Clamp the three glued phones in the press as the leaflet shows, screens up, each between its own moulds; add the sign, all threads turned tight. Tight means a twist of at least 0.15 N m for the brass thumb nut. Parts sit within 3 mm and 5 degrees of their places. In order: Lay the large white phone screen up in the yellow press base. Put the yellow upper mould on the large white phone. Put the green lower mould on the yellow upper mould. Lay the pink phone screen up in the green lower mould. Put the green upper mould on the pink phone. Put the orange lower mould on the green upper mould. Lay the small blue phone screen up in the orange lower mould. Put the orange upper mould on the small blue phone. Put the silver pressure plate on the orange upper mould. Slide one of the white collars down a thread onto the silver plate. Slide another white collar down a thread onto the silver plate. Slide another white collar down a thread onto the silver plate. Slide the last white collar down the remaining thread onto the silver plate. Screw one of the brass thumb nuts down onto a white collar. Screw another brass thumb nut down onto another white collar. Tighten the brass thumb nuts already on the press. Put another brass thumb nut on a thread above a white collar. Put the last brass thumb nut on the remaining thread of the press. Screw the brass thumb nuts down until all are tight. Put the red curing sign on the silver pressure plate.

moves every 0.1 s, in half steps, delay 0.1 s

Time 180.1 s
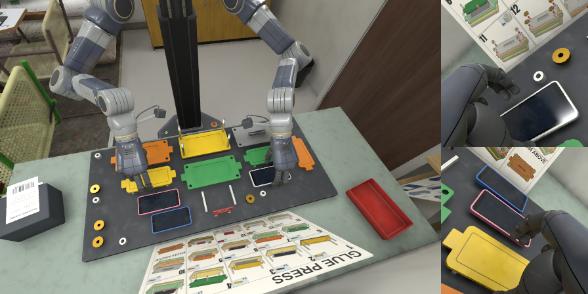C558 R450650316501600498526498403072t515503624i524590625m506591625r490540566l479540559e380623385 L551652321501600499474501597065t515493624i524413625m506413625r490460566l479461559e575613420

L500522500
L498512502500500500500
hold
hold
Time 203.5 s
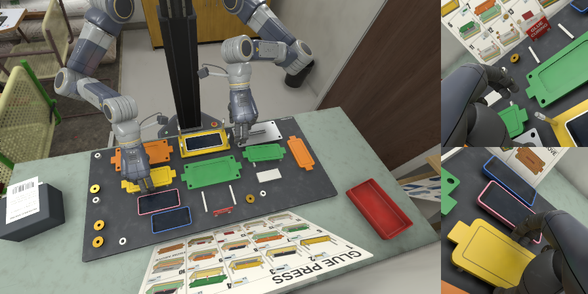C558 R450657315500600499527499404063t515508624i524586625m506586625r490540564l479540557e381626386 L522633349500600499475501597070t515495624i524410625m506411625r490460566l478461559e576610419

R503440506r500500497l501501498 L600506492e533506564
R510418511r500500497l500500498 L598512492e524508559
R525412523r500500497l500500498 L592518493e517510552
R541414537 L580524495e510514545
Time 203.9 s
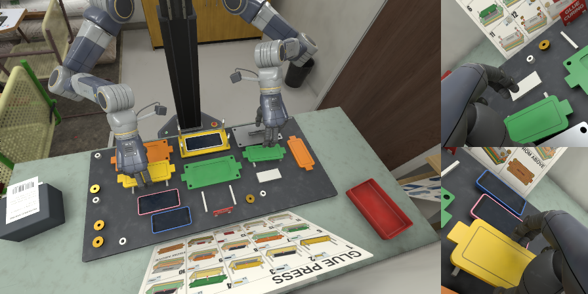C558 R451645316500600498527498404062t515508624i524585625m506585625r490540560l479540554e381621382 L545635347500600499475501597070t515495624i524410625m506411625r490460566l478461559e583611432

R555426549500502500500t501514500r500501498l500501498 L556528498e504512532
R564438556 L532526500
R571454563e552470454 L514514500
R574466566r499501499l500501499e561472457
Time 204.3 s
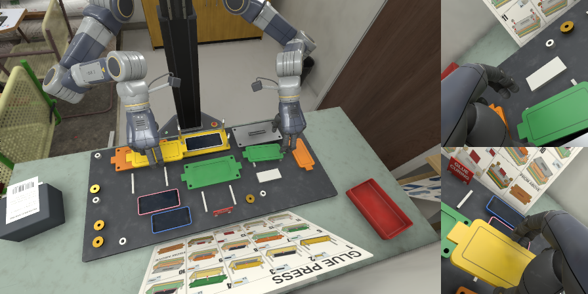C558 R463629326500600498526498403062t515508625i524585625m506585625r490540558l479541552e388613372 L558640346500600499475501597070t515495624i524410625m506411625r490460566l478461559e584613440

R576478568500500500500e570480464
R578490568e577488471
R578510566r500502499e578496481 L498500502498500500500
R573530562e572508492
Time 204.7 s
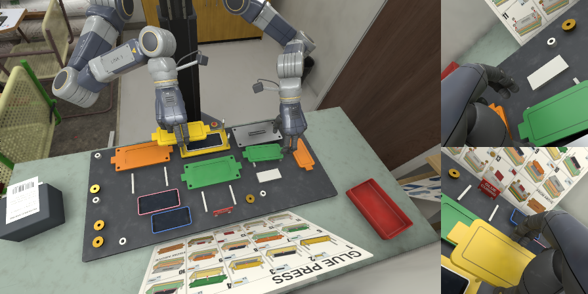C558 R480624341500600498525498403062t515508625i524585625m506585625r490541557l478542551e403608364 L558641346501600499474501597070t515495624i524410625m506411625r490460566l478461559e584614440

R555556549500502500500e549522503
R535580533
R515588518
R503586506
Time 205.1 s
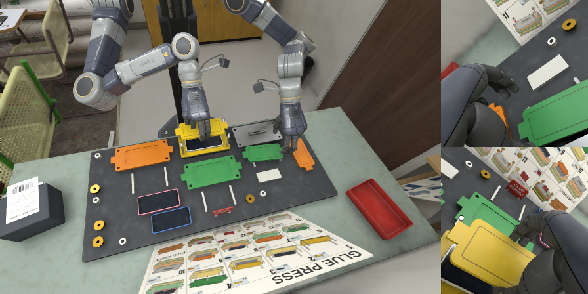C558 R493636351500600498524498403062t515508625i524585625m506585625r490543556l478542551e414613364 L559641346500600498474502597070t515495624i524410625m506411625r490460566l478461559e584614441

R498568500e481530521
R496546503e486516512
R498522502
hold
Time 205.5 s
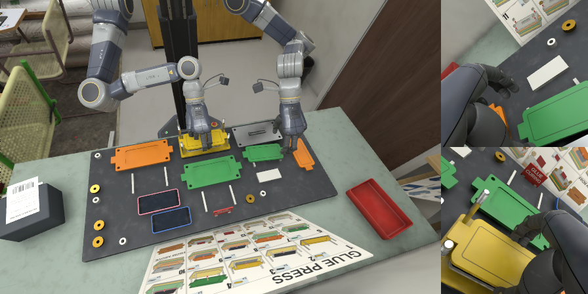C558 R493651352500600498525498403062t515508625i524585625m506585625r490543556l478542551e411620369 L558641346500600498475502597070t515495624i524410625m506411625r490460566l478461559e584614441

hold
R496498503
hold
R499502506498498500500
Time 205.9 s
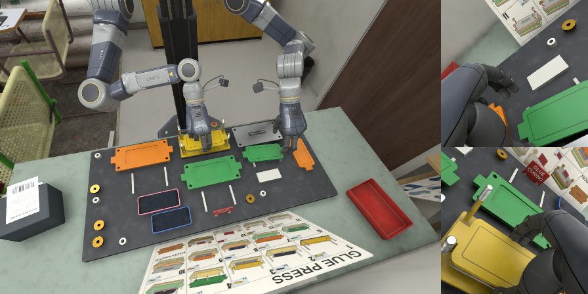C558 R493652352500600498525498403062t515508625i524585625m506585625r490543556l478542551e410620369 L558641346500600498474502597070t515495624i524410625m506411625r490460566l478461559e584614441

R501504508496498501500
R501502508496498501500
R501502508
R499502506498500500500
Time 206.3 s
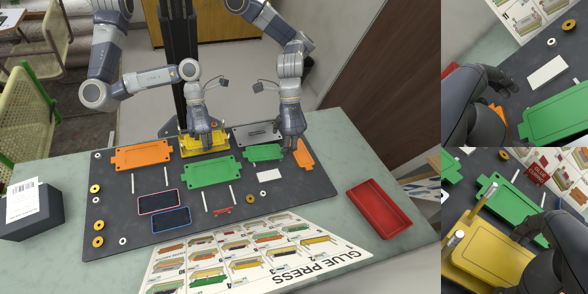C558 R494653353500600496526496404062t515508625i524585625m506585625r490543556l478542551e411621369 L559641346500600498474502597070t515495624i524410625m506411625r490460566l478461559e584614441

R499500504
R498498502
R496498499
hold
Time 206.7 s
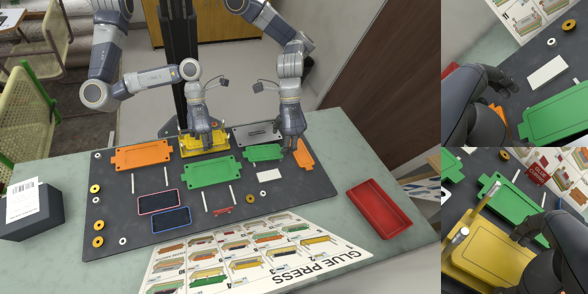C558 R494653354500600495526495404062t515508625i524585625m506585625r490543556l478542551e411621370 L559641346500600498474502597070t515495624i524410625m506411625r490460566l478461559e584614441

R496500499
R496502499502500498500
R498504500506500497500
R498504500505500495500
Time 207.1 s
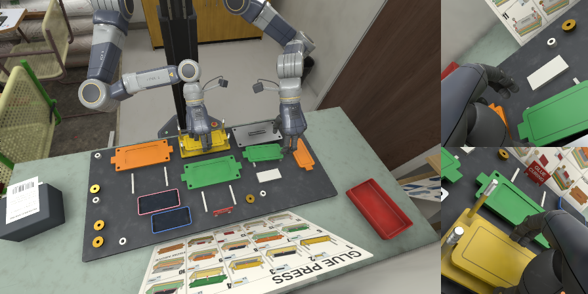C558 R493654353501600496526496403062t515508625i524585625m506585625r490543556l478542551e410621370 L558641346500600498474502597070t515495624i524410625m506411625r490460566l478461559e584614441

R498504500505500495500
hold
R498502502502500498500
hold
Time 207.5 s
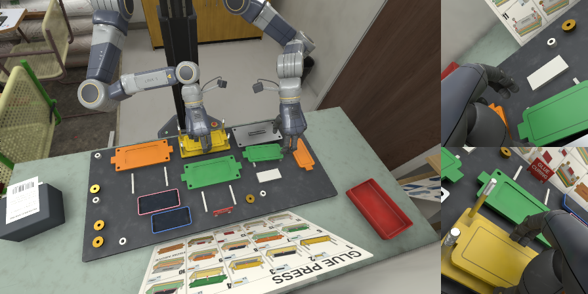C558 R493654353503600500526499403062t515508625i524585625m506585625r490543556l478542551e409622371 L558641346500600498474502597070t515495624i524410625m506411625r490460566l478461559e584614441

hold
R498500502t500507500i500496500m500497500
Rt499500500i500500501m500499500
Rt500499500i500502500m500501500
R498498502t500497500i500503500m500503500
R498492502t500497500i500504500m500504500
R498486502t500496500i500503500m500504500
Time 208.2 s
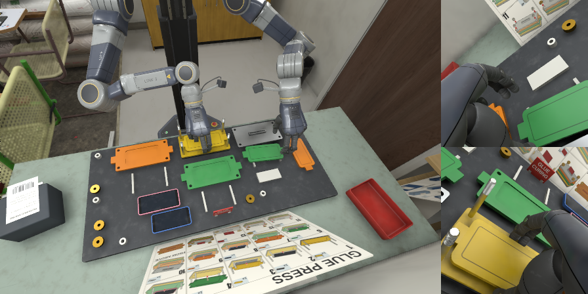C558 R493654353503600500526499403068t515505625i524588626m506588625r490543556l478542551e408623371 L558641346500600498474502597070t515495624i524410625m506411625r490460566l478461559e584614441

Rt500498500i500502500r500498502l500499501
R498496500r500497504l500499503
Rr500498506l500499503
Rl501498505
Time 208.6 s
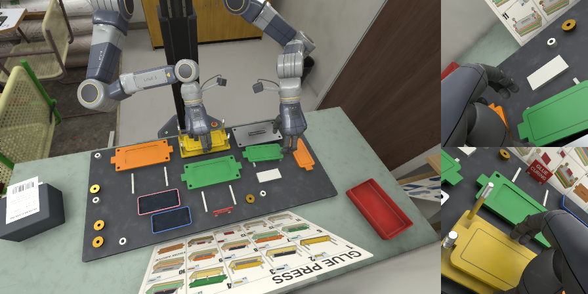C558 R493653353504600500526499403073t515503625i524591626m507591625r490540559l478541553e409622371 L558641346500600498474502597070t515495624i524410625m506411625r490460566l478461559e584614441

Rl501499504
Rr500500502l500500503
Rr500500502l500500502
R496500501r500500502l500500502
Rr500500502
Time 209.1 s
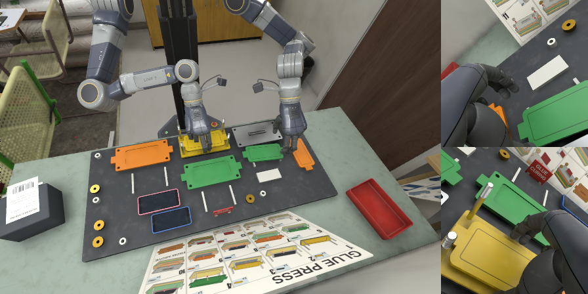C558 R493653353503600500526499403073t515503625i524591626m507591625r490540564l478540558e409622371 L558641346500600498474502597070t515495624i524410625m506411625r490460566l478461559e584614441

Rr500500502
hold
hold
R500504502499500504500
R500506500497500506500
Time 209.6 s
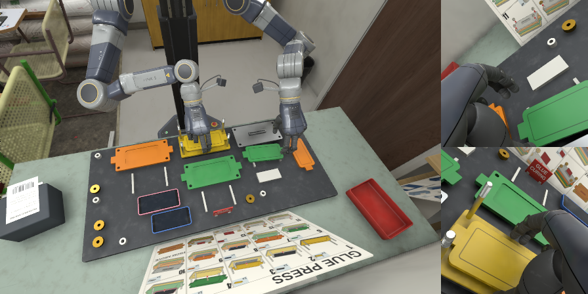C558 R493653353504600500526499403073t515503625i524591626m507591625r490540566l478540559e408622371 L558641346500600498474502597070t515495624i524410625m506411625r490460566l478461559e584614441

R500504500499500504500
hold
hold
Rt500503500i500498500m500496501
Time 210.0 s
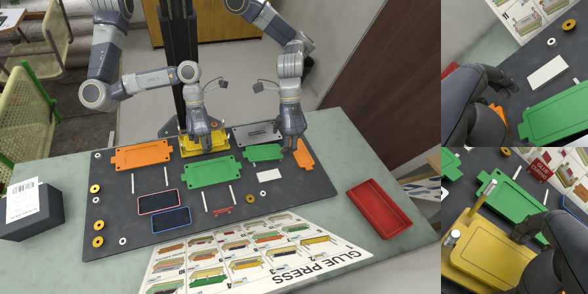C558 R493654353500600499526499403073t515503625i524591626m507591625r490540566l478540559e410622370 L559641346500600498474502597070t515495624i524410625m506411625r490460566l478461559e584614441

Rt500504500i500497500m500495501
Ri500497500m500495500
Rt500504500i500497500m500495500
Ri500497500m500495500
Rt500499500i500497500m500500499
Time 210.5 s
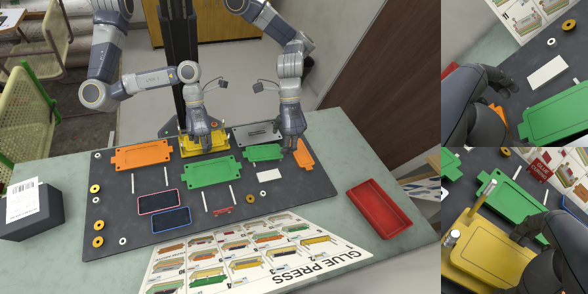C558 R493654353500600499526499403065t515506625i524586626m506585626r490540566l478540559e410622370 L558641346500600498474502597070t515495624i524410625m506411625r490460566l478461559e584614441

Ri500496500
hold
Rt500504500i500501500m500498500
Rt500509500i500499500m500495500r500500498l501500498
Rt500510500i499498500r500500497
Ri499496500m500495500r500500497l501500497
Ri500495500r500500497
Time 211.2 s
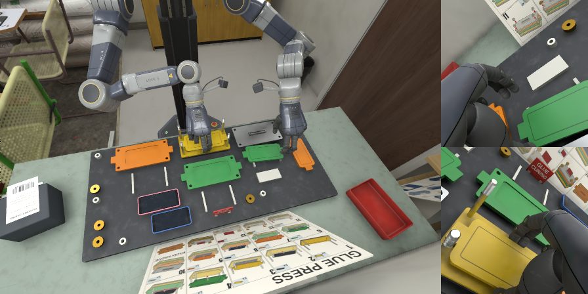C558 R493654353500600499526499403063t515507625i524586626m507585625r490540564l479540558e410622370 L558641346500600498474502597070t515495624i524410625m506411625r490460566l478461559e584614441

Rr500500497l500500498
Rm500495499r500500497l500500498
hold
R496500501i499496500r500501497l500501498
R496500499
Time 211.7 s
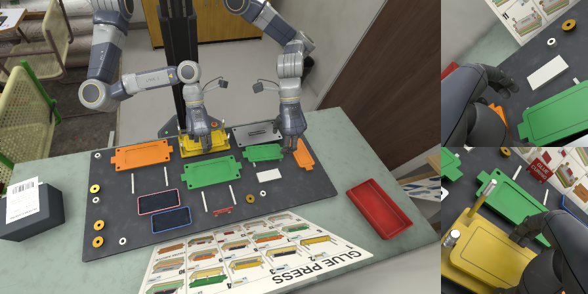C558 R493654353500600499526499403063t515507625i524585626m507585625r490540560l479540555e410622370 L558641346500600498474502597070t515495624i524410625m506411625r490460566l478461559e584614441

Rr500501498l500501498
R496498503
Rr500501498l500501498
R498498500
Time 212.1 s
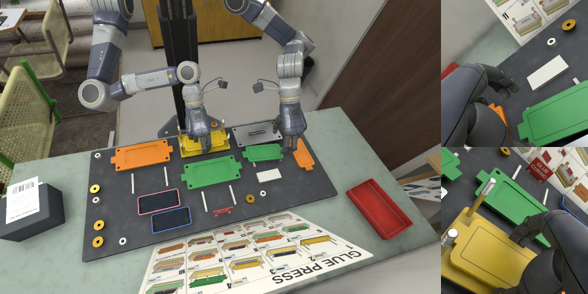C558 R493654353500600499526499403063t515507625i523585626m507585625r490541558l478541552e409622370 L558641346500600498474502597070t515495624i524410625m506411625r490460566l478461559e584614441

hold
Rr499502499
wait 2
Rt500504500i500498500m500498500r500499500
R498496502t501500500i500500501m500499500
Rt500499500i500502500m500502500
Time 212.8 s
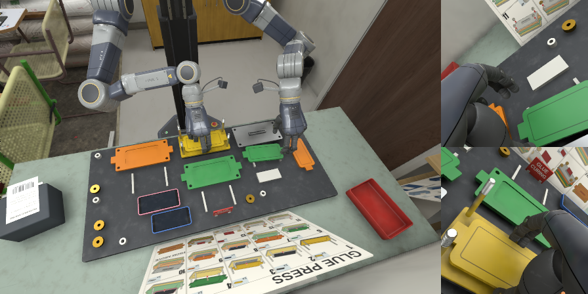C558 R493654352500600499526499403063t515506625i523585626m507585625r490543556l478542551e409622370 L558641346500600498474502597070t515495624i524410625m506411625r490460566l478461559e584614441

Rt500497500i500503500m500503500
R498492502t500497500i500504500m500504500
R498488502i500503500m500504500r500500501e503488492
R498490502t500499500i500502500m500504500r500500503l500499501
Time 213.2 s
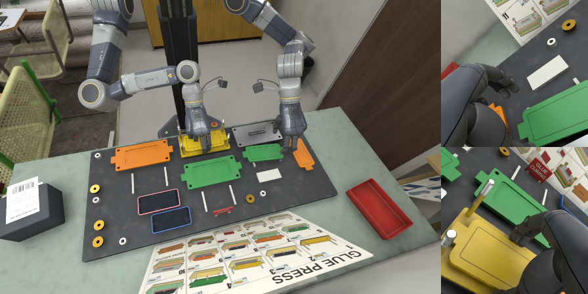C558 R493653352500600499526499403069t515504625i524588626m507588625r490542556l478542551e409621370 L558641346500600498474502597070t515495624i524410625m506411625r490460566l478461559e584614441

Ri500502499m500502500r500499503l501498505
Rr500499506l500499504
Rl500500504
R498496500t500495500i500505500m500505500l501499504
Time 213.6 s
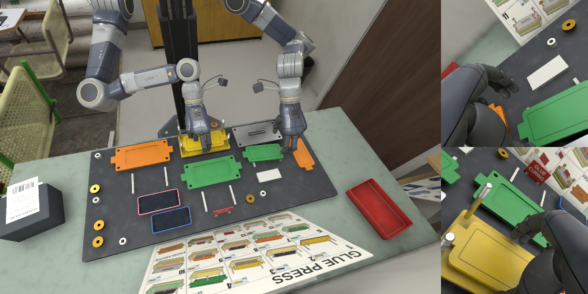C558 R493652353500600499526499403073t515502625i524591625m507591625r490541560l478540555e410620369 L558641346500600498474502597070t515495624i524410625m506411625r490460566l478461559e584614441

R499484496t500487499i500513500m500513500r500500502
R502472488r500500502l501499503
R509474464r500500502
R516484441r500500502l500500501
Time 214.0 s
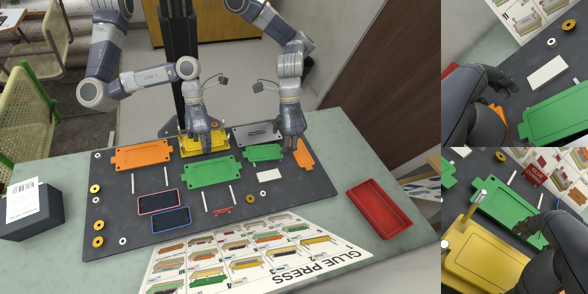C558 R493649351500600499526499403096t515491624i524604625m507602625r490541564l479539559e410619368 L558641346500600498474502597070t515495624i524410625m506411625r490460566l478461559e584614441

R520494425e512478486
R521504420498500498500e514478486
R518510427
R515514437
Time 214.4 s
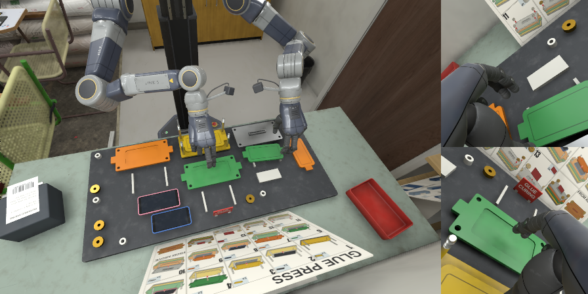C558 R498648336500600499526499403096t515489624i523602625m507604625r490541566l479539560e413614365 L559641346500600498474502597070t515495624i524410625m506411625r490460566l478461559e584614441

R512516454
R506514471
R502508486
hold
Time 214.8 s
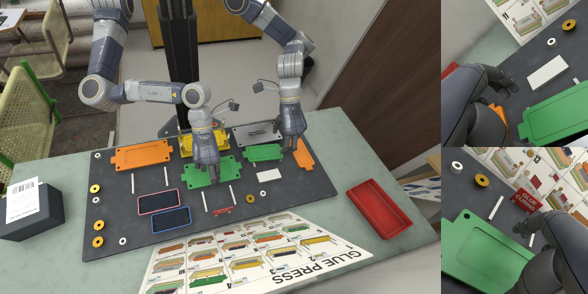C558 R501651325500600499526499403096t515489624i523602625m507604625r490541566l479539560e416613364 L559641346500600498474502597070t515495624i524410625m506411625r490460566l478461559e584614441

hold
hold
R498512502
R500522502
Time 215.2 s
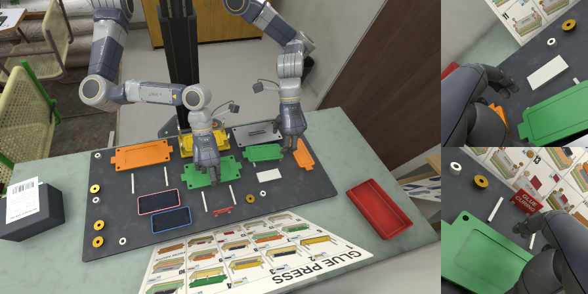C558 R501651324501600498526498403096t515489624i523602625m507604625r490541566l479539560e416613364 L558641346500600498474502597070t515495624i524410625m506411625r490460566l478461559e584614441

R500526502500498500500
R500524500
R500514500
hold
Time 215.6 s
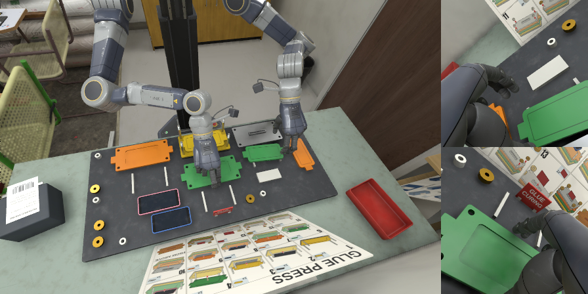C558 R501657324500600498527498404096t515489624i523602625m507604625r490541566l479539560e416616366 L559641346500600498474502597070t515495624i524410625m506411625r490460566l478461559e584614441

hold
hold
R496500501t500507501i500497500m500495500
Ri500497500e500494498
R498500502t500506500i500500499m500495500
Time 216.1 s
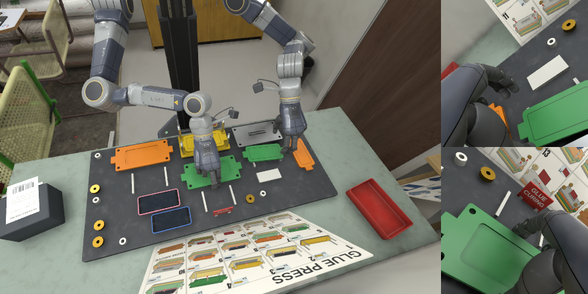C558 R501657324501600498527498404092t515493624i523599626m507601625r490541566l479539560e417616366 L559641346500600498474502597070t515495624i524410625m506411625r490460566l478461559e584614441

R498500502t499500500i500505499m500495500
Rm500495500
Rt500508501i500502499m500498500
Rt501520502i500496501m500494500r500500498l500500498
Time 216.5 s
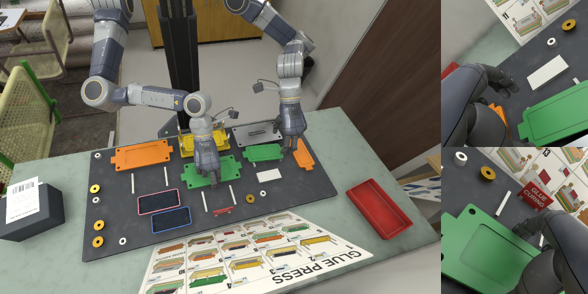C558 R501658324501600498527498404092t515492624i523601626m507597625r490541566l479539560e416615366 L559641346500600498474502597070t515495624i524410625m506411625r490460566l478461559e584614441

R498496502t501529501i500491502m499489500r500500497l501500497
R498486502t501530501i500490502m499485500r500500497
R498470500i500489502r500500497l501501497
R498448500m500485500r500500497
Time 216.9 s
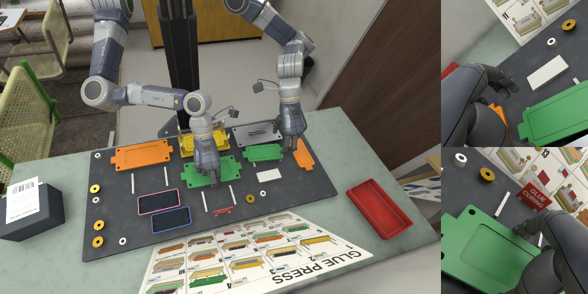C558 R501656324500600498527498404087t515496624i523599626m506598625r490540563l479539557e416615366 L558641346500600498474502597070t515495624i524410625m506411625r490460566l478461559e584614441

R498428502i500491502r500500497l500500498e506468483
R496414513r500500497l500500498e503460479
R489410524e499462482
R478424545r500501497l500501498e493476491
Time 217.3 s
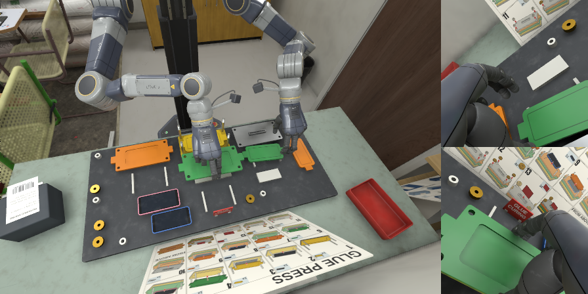C558 R501640325501600498527498404087t515496624i523598627m506597625r490540559l479540554e417609362 L559641346500600498474502597070t515495624i524410625m506411625r490460566l478461559e584614441

R469446567e486490498
R463468580500502500500e480502503
R461488584r500501499l500501499e481512507
R465504582e481520509
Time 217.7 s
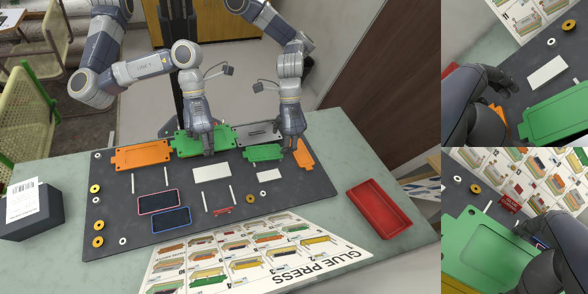C558 R494630340501600498526497403087t515496624i523598627m506597625r490541557l479541552e414606361 L558641346500600498475502597070t515495624i524410625m506411625r490460566l478461559e584614441

R468514571e485522510
R475520554r499501499l500501499e490522512
R485520534e491516509
R492512517
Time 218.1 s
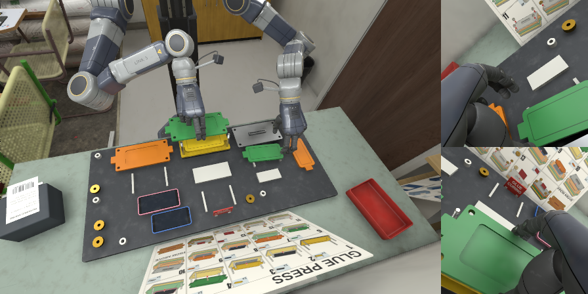C558 R488633353501600498526498403087t515496624i523598627m506597625r490542556l478542551e410611364 L558641346500600498474502597070t515495624i524410625m506411625r490460566l478461559e584614441

hold
hold
hold
R510500499499500496500
